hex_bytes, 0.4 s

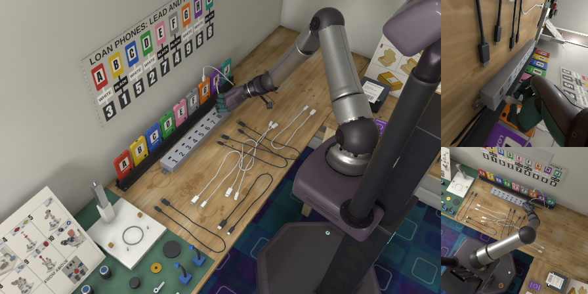R -8 1102 1175, -70 47 54, -55 13 -83, 4, tips 18 33 107, 18 59 108, 7 45 63, -10 43 56, -22 41 51. Base. Camera 1168, 0 76 65, 100 0 0

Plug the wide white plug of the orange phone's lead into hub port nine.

7F38097F38717FE72AFFF8017F380080080D8008008008158027FE8107FA7FF80D800800800
